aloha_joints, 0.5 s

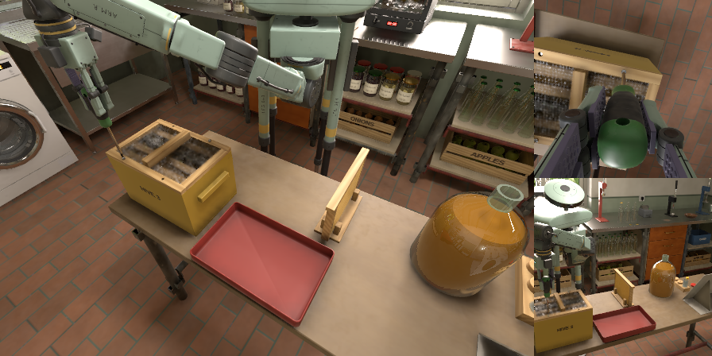R joints 24 121 80 53 70 116 110, 561 -468 369, 1 1 -100, -23 -97 -1, 31. Torso joints 601. Base. Camera 1078 -5 686, -70 -9 -71, -12 99 -1
[0.412, 2.112, 1.400, 0.924, 1.217, 2.016, 1.912, 0.26, 0.601, 0.000, 0.000, 0.000]

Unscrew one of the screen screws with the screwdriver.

[0.397, 2.108, 1.411, 0.954, 1.203, 1.996, 1.992, 0.12, 0.601, 0.000, 0.000, 0.000]
